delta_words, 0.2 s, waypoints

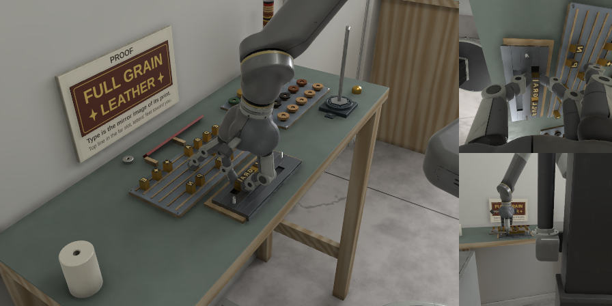R 5 587 755, -17 98 12, -80 -21 56, 11, tips 0 -18 176, 30 99 175, 0 16 178, -30 108 170. Base. Camera 631, -2 57 82, 100 3 0

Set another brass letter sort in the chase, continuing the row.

R down 2 away 2 tipnear 1 tipright 2 close 11t500509497i500500500m500486495r500501499
